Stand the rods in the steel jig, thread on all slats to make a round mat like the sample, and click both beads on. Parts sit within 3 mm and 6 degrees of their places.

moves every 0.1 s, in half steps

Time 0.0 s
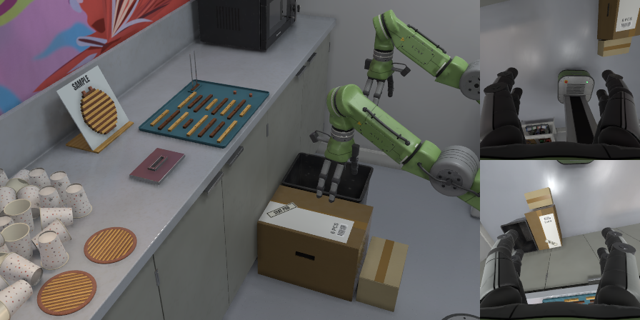C533 R608690623500600500443500418126t518426647i518574647m482574647r482426647e669655585 L563707538500600500557500582126t518574647i518426647m482426647r482574647e624672499

R502498499 L502498499
R502494499 L502494499
R502484499e498486501 L502484499e498486501
R502468499e498472501 L502468499e498472501
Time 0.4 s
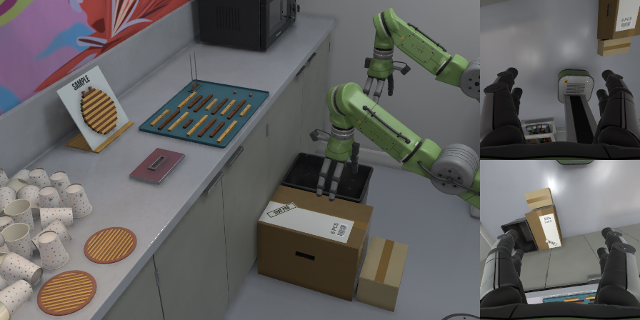C533 R607688623500600500443500418126t518426647i518574647m482574647r482426647e669653585 L563705538500600500557500582126t518574647i518426647m482426647r482574647e624671499

R502454499e497458503 L502454499e497458503
R502446499e497450503 L502446499e495450503
R502448499e497450503 L502446499e497450503
R502452499e498454501 L502450499e497452503
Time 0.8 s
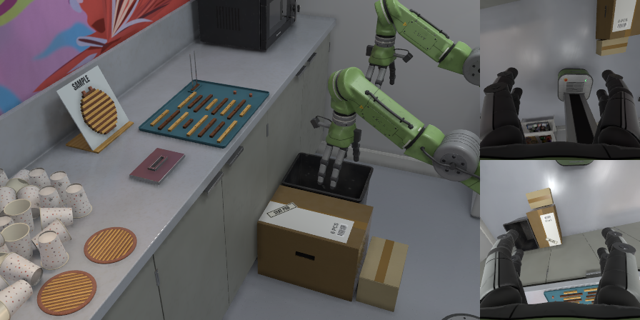C533 R608677623500600500443500418126t518426647i518574647m482574647r482426647e669643585 L563695538500600500557500582126t518574647i518426647m482426647r482574647e624661499

R502452499e498454501 L502452499e498454501
R502450499e498454501 L502452499e498452501
R502452499e498456501 L502454499e498454501
R504454499e498456501 L502454499e495456503
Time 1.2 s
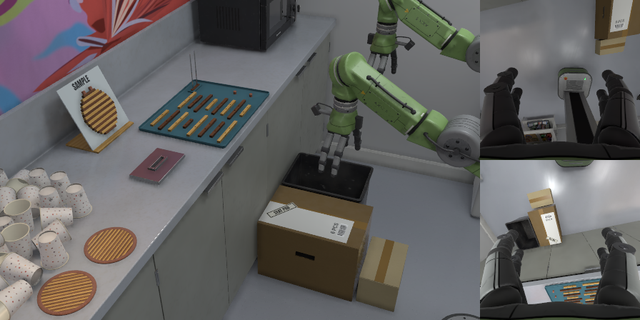C533 R607667623500600500443500418126t518426647i518574647m482574647r482426647e669634585 L563685538500600500557500582126t518574647i518426647m482426647r482574647e624651499

R502454499e497456503 L502454499e495456503
R502458499e497460503 L502456499e495460503
R502466499e498468501 L502466499e498468501
R502482499e499482502 L502482499e498482501
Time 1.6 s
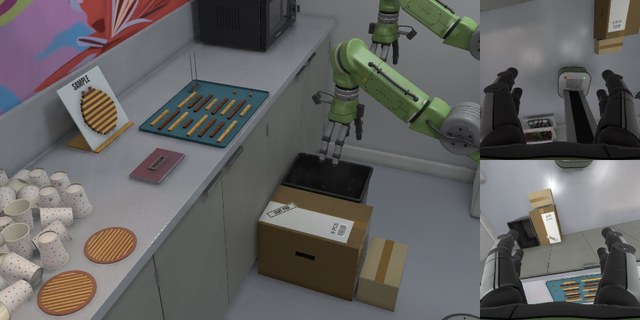C533 R608660623500600500443500418126t518426647i518574647m482574647r482426647e669625585 L563677538500600500557500582126t518574647i518426647m482426647r482574647e624643499

Re498496501
Re498500501 Le498500501
hold
hold
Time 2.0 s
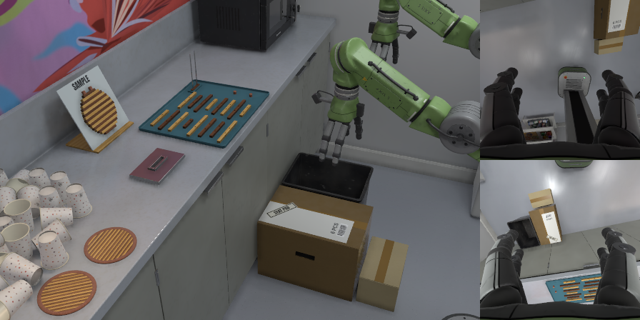C533 R607660623500600500443500418126t518426647i518574647m482574647r482426647e669624585 L563677538500600500557500582126t518574647i518426647m482426647r482574647e624642499

L502498499
hold
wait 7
R506502510500492500500t500501500i500499500m500499500r500501500 L495506478500494500500
R506506522500482500500t500507500i500494500m500494500r500506500 L488514453500488500500
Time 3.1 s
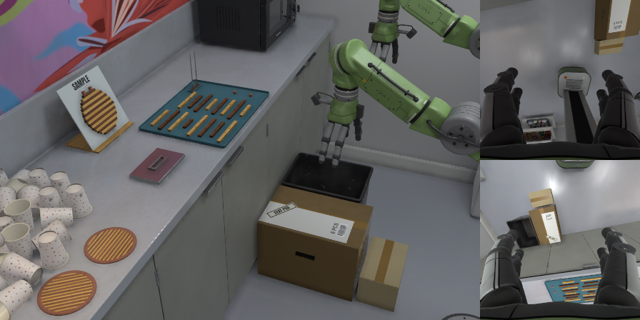C533 R608660625500600500446500416126t518427647i518573647m482573647r482427647e669624586 L562678535500600500555500584126t518574647i518426647m482426647r482574647e624642498

R509510537500472500500t500512500i500488500m500488500r500512500e494510523 L481524425500482500500e500514467
R512512547500466500500t500511500i500489500m500489500r500511500e494514530 L478530405500478500500e501506480
R515514552500462500500t500509499i500489499m500489499r500511499e494518531 L478534395500474500500
R515514554501460502500t500506500i500489500m500489500r500511500 L483536394499472502500
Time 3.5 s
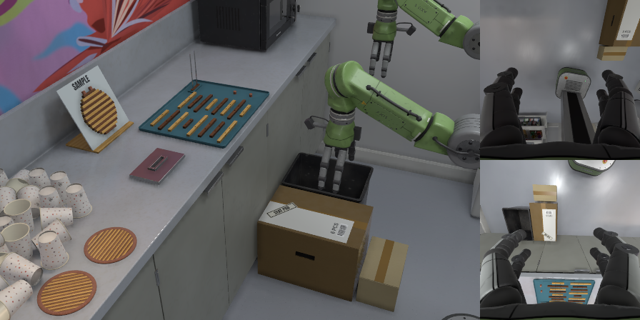C533 R610663635501600499469500405102t518440647i518559647m482559647r482441647e668626591 L557685516500600500540499592126t518574647i518426647m482426647r482574647e625646490

R517518554501460502500t500505500i500489500m500489500r500511500 L490536396499472502500
R519514555502460501500t500505500i500488500m500488500r500512500 L494534397500474500500
R521516555500462500500t500506500i500489498m500489498r500511498 L501534397498474499500
R521516553500462500500t500508500i500489493m500489493r500511493 L505536396498474499500
